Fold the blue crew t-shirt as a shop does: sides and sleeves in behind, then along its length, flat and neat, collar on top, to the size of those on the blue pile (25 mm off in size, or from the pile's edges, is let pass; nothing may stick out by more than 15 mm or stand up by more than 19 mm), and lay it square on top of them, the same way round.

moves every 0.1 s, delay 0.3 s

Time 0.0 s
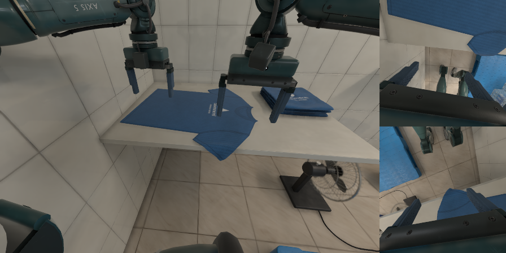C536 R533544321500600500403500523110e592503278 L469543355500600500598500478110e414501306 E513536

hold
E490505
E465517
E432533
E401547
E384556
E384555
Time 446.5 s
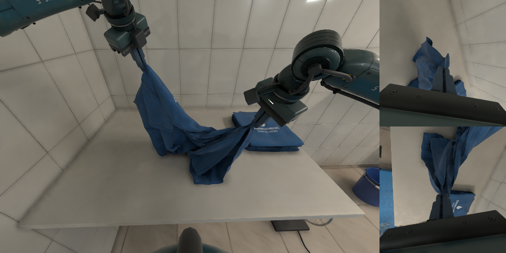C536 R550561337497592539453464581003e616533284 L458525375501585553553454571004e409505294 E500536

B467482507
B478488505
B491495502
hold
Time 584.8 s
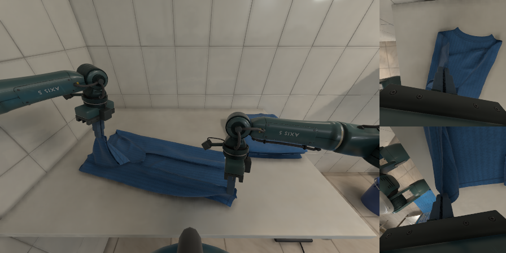C536 R531605308499594466527533590003e600548298 L414583351476597490522516596003e391530292 E500536

R500506503495500501500 L504513513496497499500
R500506503496500501500 L504513512496497499500
R500506503496500502500 L504514511496497499500
R500506503496500502500 L504514511497497499500
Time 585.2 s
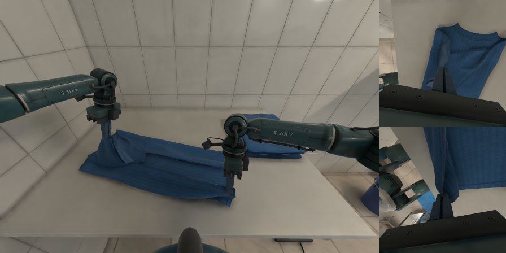C536 R531608309497591459526540588003e599551299 L415588356478596482518522596003e399533299 E500536

R500506503496500501500 L503514510497497499500
R499505502497500501500 L502512509498497500500
R499505502497500501500 L503511507498498500500
R500504502497500501500 L503509506498498499500
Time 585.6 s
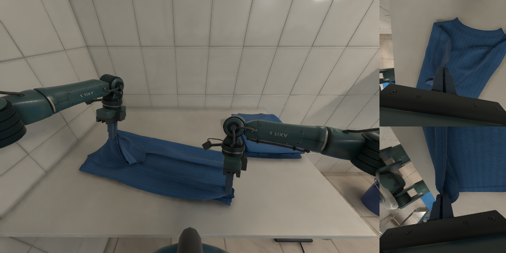C536 R531610311495589454525546585003e598553299 L417594361481595475514528595003e407537304 E500536

R500503501 L502508505
R500502500499500500500
L500501500
R500500500
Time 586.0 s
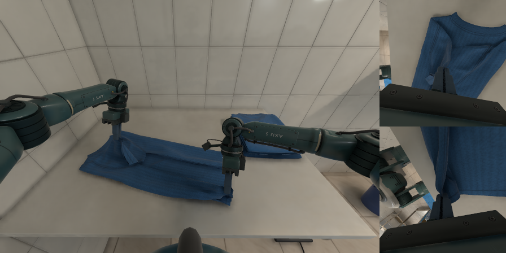C536 R531612312494587450525550583003e597554300 L418599364483594471511531595003e414541307 E500536

hold
hold
hold
hold
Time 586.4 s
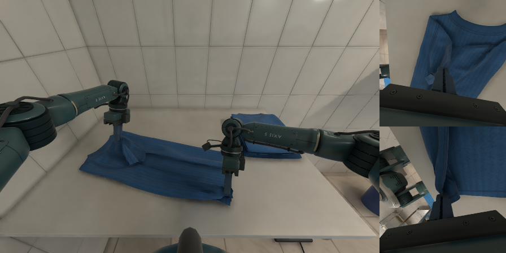C536 R531613312494586450525550583003e597555300 L418599365483594472511530595003e414541307 E500536

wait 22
R500496499501500500500
R499493497503500499500
R499491495504500499500
R498490494504500499500
R498489493505500498500
R498489492506500498500
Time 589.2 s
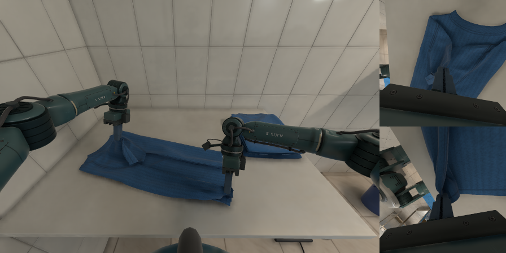C536 R531611311495588453525547585003e598553300 L418599365483594472511530595003e414541307 E500536

R497490491507500498500
R497492490508500498500
R496495489508500498500
R496498487508500497500
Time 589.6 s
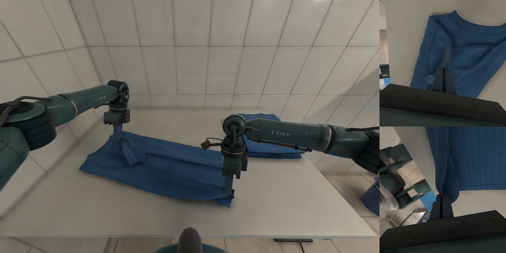C536 R530606307497592460526539588003e599549299 L418599365483594472511530595003e414541307 E500536

R495501486509500497500
R495503485509500498500
R495504486508500498500
R496504488507500498500
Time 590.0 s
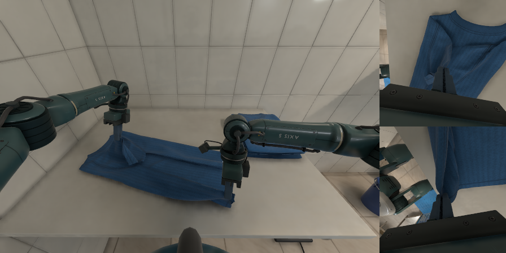C536 R528604302501596473527526593003e600547299 L418599365483594472511530595003e414541307 E500536

R496505490505500498500
R497506492504500499500
R498506494503499499500
R498506495502500499500
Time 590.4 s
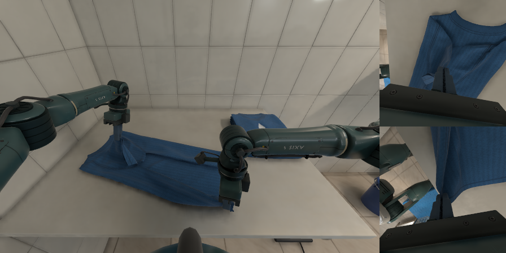C536 R526606297504599484528514595002e598547300 L418599365483594472511530595003e414541307 E500536

R498505496e498499502
R499505498501500500500
hold
hold
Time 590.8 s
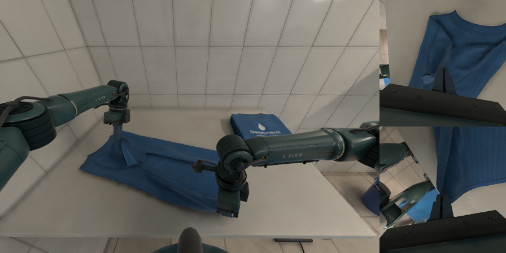C536 R525609294506599488528510595002e596548301 L418599365483594472511530595003e414541307 E500536

hold
hold
hold
hold
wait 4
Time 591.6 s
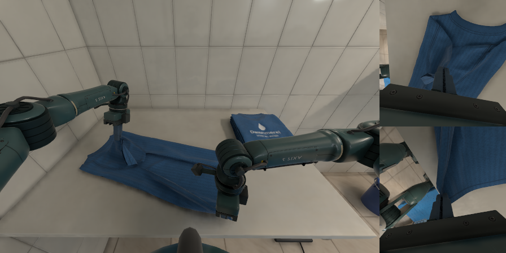C536 R525610294506599489528509596002e596548301 L418600365483594472511530595003e414541307 E500536

hold
R500502499498500501500
R500503498495500502500
R499504498493500502500
R499504498492500502500
R500505498491500502500
R500504499491500502500
R500504499491500503500
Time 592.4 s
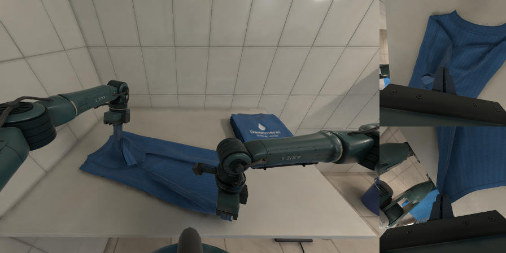C536 R525611293503598481528518594002e597550300 L418600365483594472511530595003e414541307 E500536

R500503500491500503500
R500502501491500503500
R501502501490500503500
R502501503490500503500
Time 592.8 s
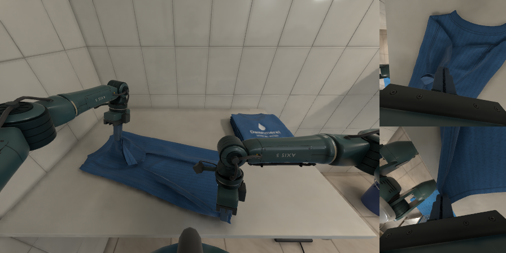C536 R525613292499595467527532591002e598553299 L418600365483594472511530595003e414541307 E500536

R502500506490500503500
R503501508491500502500
R503501510491500502500
R504501510491500502500
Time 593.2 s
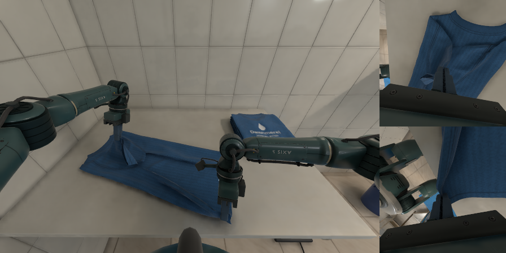C536 R525613294495589454525546585003e599556298 L418600365483594472511530595003e414541307 E500536

R504501510492500502500
R504501510493500502500
R504500510493500502500
R504501510494500502500
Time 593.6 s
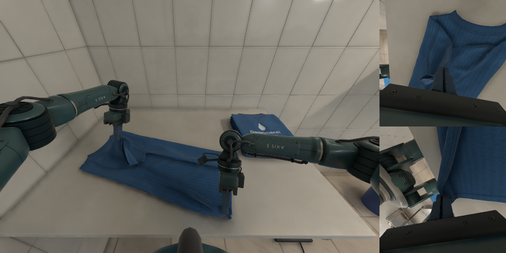C536 R527614298492581442523558578003e598558299 L418600365483594472511530595003e414541307 E500536

R504501511495500502500
R504501511496500501500
R504502510497500501500
R503502510498500501500
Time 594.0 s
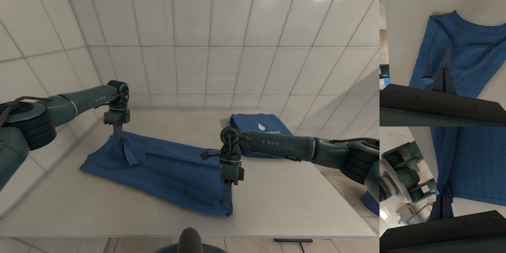C536 R529614302490575434521566572003e596560299 L418600365483594472511530595003e414541307 E500536

R503502510498500500500
R502502509
R502502508
R502502508
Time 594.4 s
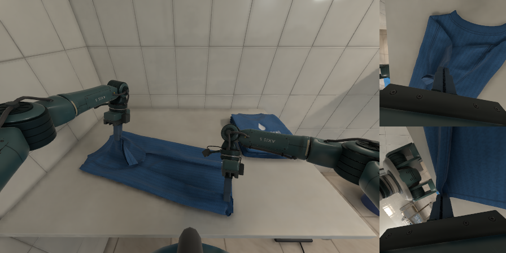C536 R530615307488572431520570569003e594560300 L418600365483594472511530595003e414541307 E500536

R502502507
R502501504
R501500502
hold
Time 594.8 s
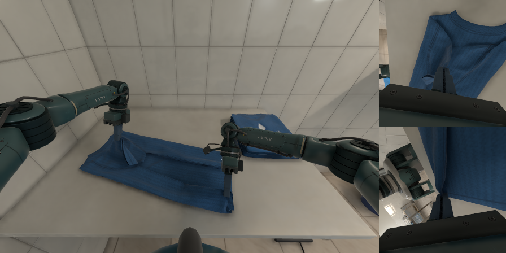C536 R531616310489571431520570568003e592561301 L418600365483594472511530595003e414541307 E500536

hold
hold
hold
hold
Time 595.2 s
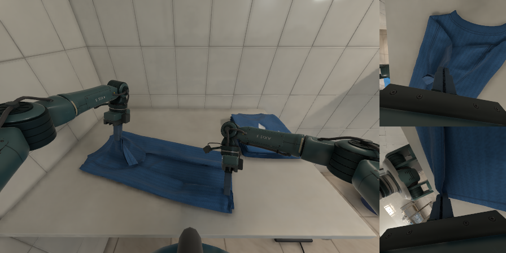C536 R531616311489571431520570568003e592561301 L418600365483594472511530595003e414541307 E500536

hold
hold
hold
R500500500499500500500
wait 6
R500500499
R500500498 L500500499 B501500500
R500500496 L500500497 B503500500
R500500494 L500500494 B506500500
R500500492 L500500492 B508500500
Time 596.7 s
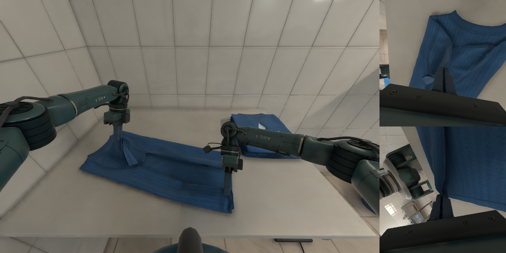C536 R531616311489571430520570568003e592561301 L418600365483594472511530595003e414541307 E500536

R500500490 L500500490 B511500500
R500500488 L500500488 B513500500
R500500487 L500500487499499500500 B514500500
R500500486 L500500486 B514500500
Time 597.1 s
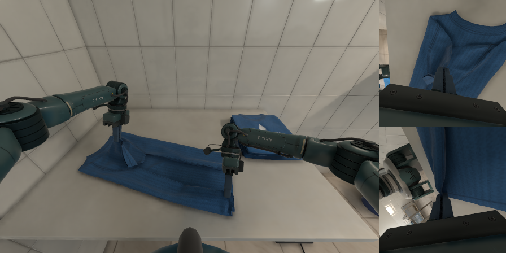C536 R531616308489571430520570568003e594561301 L418600362483594472511530595003e409540305 E500536

R500500485e508497496 L500499485 B514500500
R500500485 L499499485 B515500500
R500500486 L500500486 B514500500
R500500488 L500500488 B513500500
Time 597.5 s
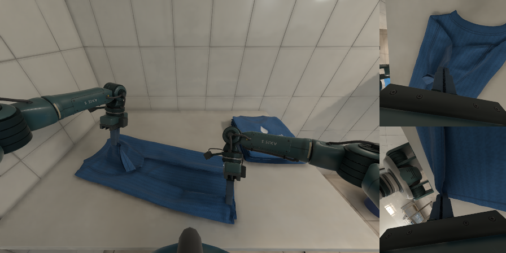C536 R531616302489571430520570568003e597561299 L418600356483594471510531595003e402539302 E500536

R501500489 L500500489 B511500500
R500500491 L500500491 B509500500
R500500493 L500500494 B507500500
R500500496 L500499496 B504500500
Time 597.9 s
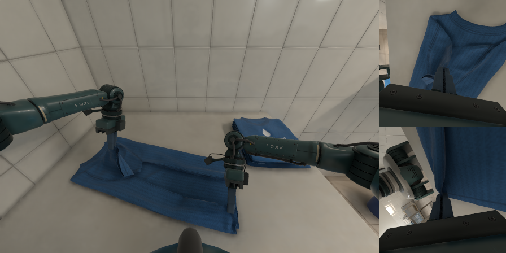C536 R531615296489571430521570568003e600560297 L418599350483594471510531595003e397538298 E500536

R500500498 L500500498
hold
hold
hold
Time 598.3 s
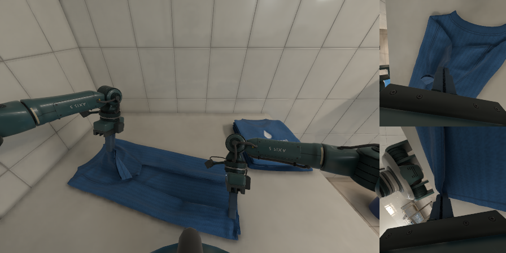C536 R531616294489571430521570568003e601561296 L418599347483594471510531594003e395538297 E500536

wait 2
L501502501499500500500
R500501501 L502504503498500500500
R501502501 L502506505496500499500
R501502501 L502507505496500499500
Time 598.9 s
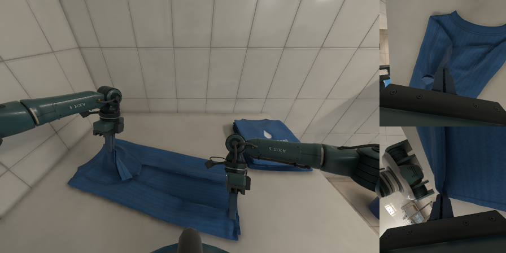C536 R531615294489571430520570568003e601561296 L418599348483594471510531594003e396539297 E500536

R501502502 L502509506496500500500
R501502502501500500500 L502509507495499500500
R501502502 L503510507495499500500
R501502502 L503510506496500499500
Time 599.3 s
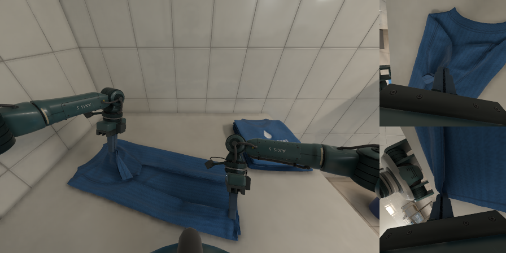C536 R532616294489571430520570568003e600561296 L419602350484593466511536593003e401541301 E500536

R501502502 L502511506496500499500
R501502501501500500500 L502511506496500500500
R501501501 L503511506497500500500
R501501501 L502510505497500500500
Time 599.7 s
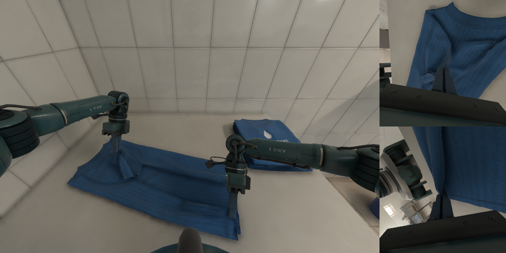C536 R532617295489571431521570569003e600561296 L420607353485590459510543590003e409545305 E500536

R500501502 L501510504497500500500
R500501501 L501510503498500500500
R500501501501500500500 L501508503498499500500
L501507503
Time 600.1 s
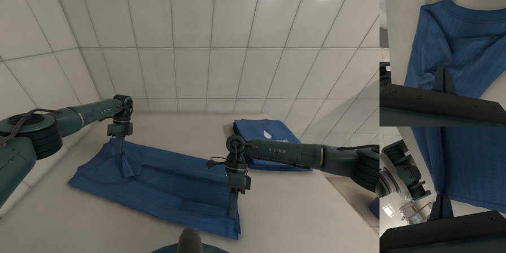C536 R532618296489572432521569569003e601561296 L421611355485588454510547588003e418549308 E500536

L502506502
R501500500 L501505501
L500503501499500500500
R500501500
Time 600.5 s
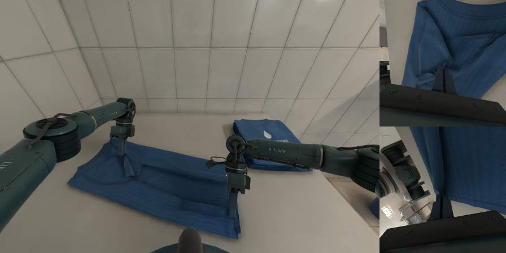C536 R532618296489573432521568570003e601561296 L422615356486587452509549586003e424553309 E500536

hold
hold
hold
hold
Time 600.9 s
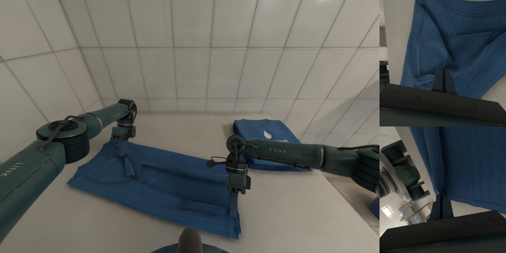C536 R532618296489573432521568570003e601561296 L422616357486586451510550586003e427554310 E500536

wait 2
R500499500500500500511 L500500500500500500511
R500499500500500500519 L500499500500500500519
R500499501 L500499501501501500500
R501498502500500500509 L500499503502501500523
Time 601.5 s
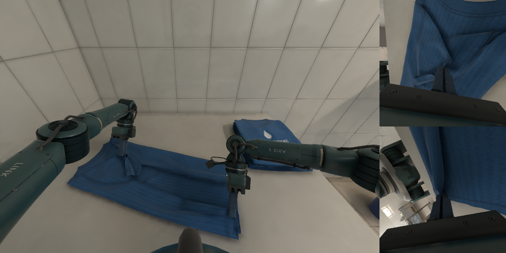C536 R532618296489573432521568570003e601561296 L422616357486586451509550586003e427554310 E500536

R501496503 L501499506504500500500
R501494505 L502498508506500499500
R501491507 L503497510508500499500
R501489509 L504495512509500499500
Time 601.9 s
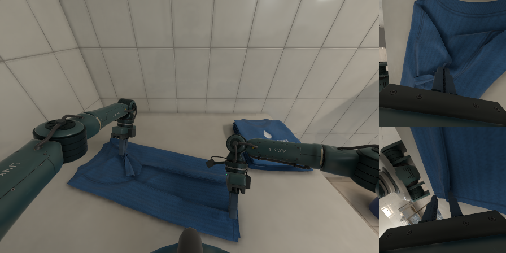C536 R533617297489573432521568570025e601561296 L422615358486587454510548587007e425553310 E500536

R501486510 L504490512509500499500
R502482509 L503486511509500498500
R501479507 L502481508509500498500
R501479506 L501478505509500499500
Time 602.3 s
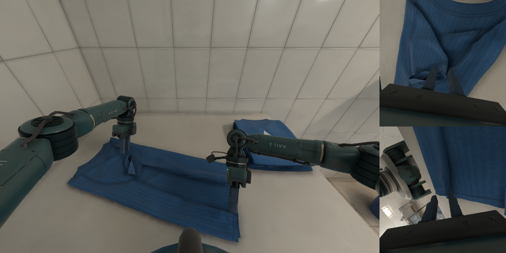C536 R533613300489573432521568570025e600558297 L423613362487593465511537592026e419549309 E500536

R501487504 L501485503
R501496501
R500500500
hold
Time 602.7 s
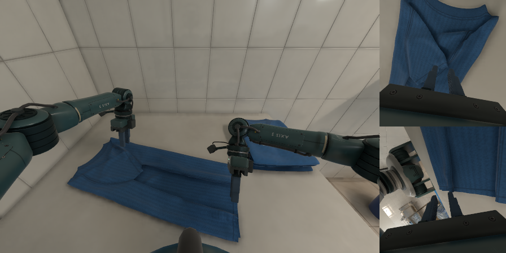C536 R534605303489573433521568570025e600555298 L424605365488597477511524596026e412543306 E500536

hold
hold
R498501502503500499512 L500501497501501499534
R496501505505500498500 L500501494503502499500
R494501506507500498500 L500501491504503499500
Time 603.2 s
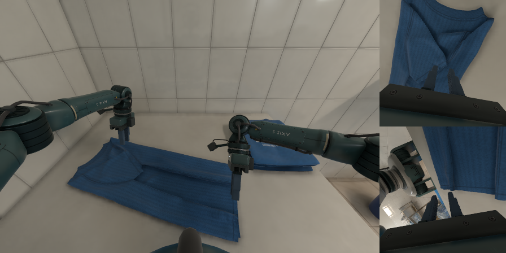C536 R534604303489573432521568570025e600555298 L424605366488597477511524596026e412543306 E500536

R493502507509500498500 L501502489503503498500
R492504508511500498500 L501503488504504498500
R492504509512501497500 L501503487505505498500
R491504509513501497500 L501504487505505497500
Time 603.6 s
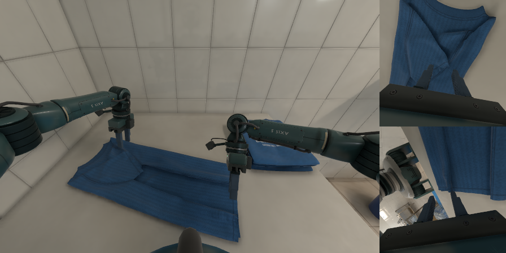C536 R532605305491579439522562576037e599553299 L424606362489598481515520597054e404542302 E500536

R490505510514500497500 L500506488505505497500
R489506509515500497500 L500508488505505497500
R488507509515501497500 L500508488505504498500
R489508508514501497500 L499508489504503498500
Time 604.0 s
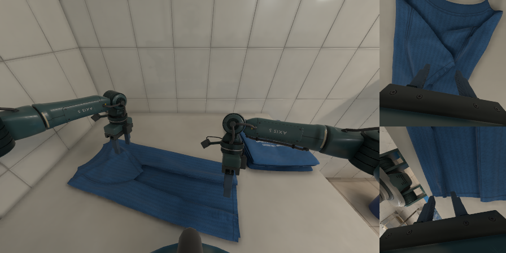C536 R528607309494589455525545586037e597551300 L425607357491599489523512597060e395542296 E500536

R489510508513500497500e490496506 L499510490503501498500
R489513507512500498500e489497506 L499511490502500498500
R490517507511500498500 L499512491502500499500
R491519505510500498500 L499512493502500499500
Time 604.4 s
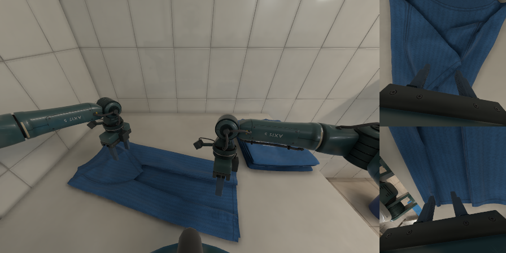C536 R523610313498597475527524593037e593550303 L425611352494600497528505596060e388543291 E500536

R492518504509500498500 L500511495
R493515504508500498500 L499509495501500499500
R494512503506500499500 L500507496
R497507501 L500504498
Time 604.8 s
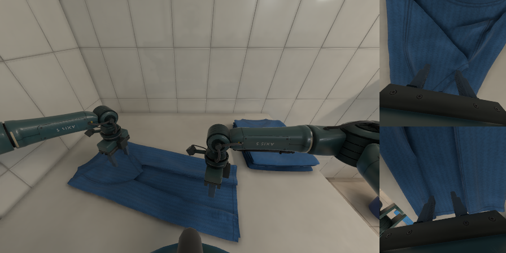C536 R519618316502600491528508596037e589551305 L424616348496600500528501596060e385545288 E500536

R499502500501500500500
R500500500
hold
hold
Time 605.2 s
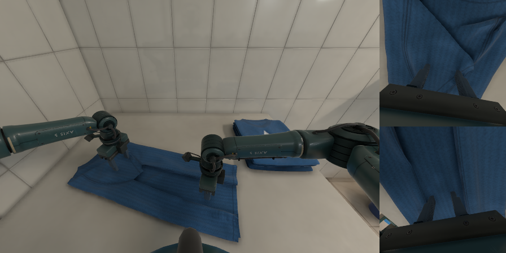C536 R517622317504600499528500596037e587552305 L424619347497600501528500596060e385546287 E500536

R500501500 L500501500
L500502500
R500502500 L500502500
R500502500 L500502500
R500502500 L500502500
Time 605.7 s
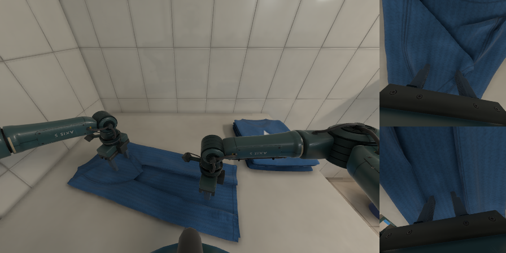C536 R517622317504600499528500596037e587553305 L424619347497600501528500596060e385546287 E500536

R500502500 L500502500
R500502500 L500502500
R500502500 L500502500
R500502500 L500502500
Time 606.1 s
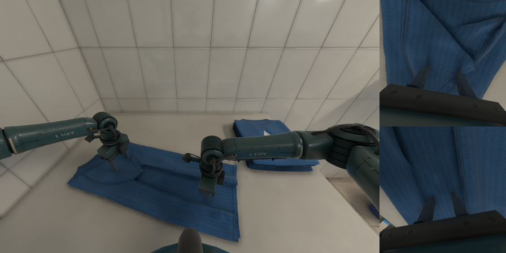C536 R517623317504600499528500596037e587553305 L424620347497600501528500596060e385546287 E500536

R500502500 L500502500
R500502500 L500502500
R500502500 L500502500
R501502500 L500502500
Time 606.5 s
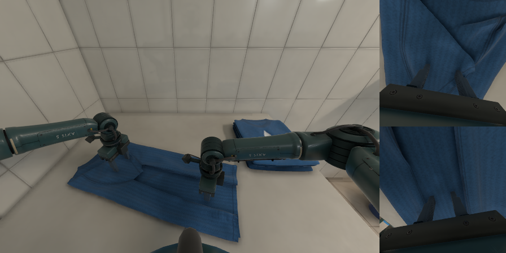C536 R517624317504600499528500596037e587554305 L424621347497600501528500596060e385547287 E500536

R501502500 L500502500
R500501500
hold
hold
